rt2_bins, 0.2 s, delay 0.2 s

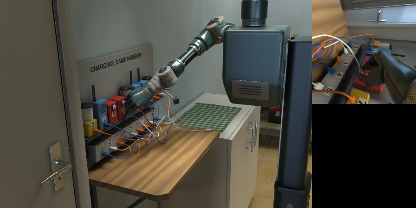R 564 -90 183, 74 1 -67, -1 100 1, 1, tips 17 36 124, 16 59 125, 7 45 63, -10 43 55, -22 42 50. Base. Camera -146 1043 625, 43 -85 -29, -90 -44 -3

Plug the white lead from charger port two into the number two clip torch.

0 129 128 128 126 128 130 254 129 135 124 129 121 124 128 128 128 128 128 128 128 128 128 128 128 128
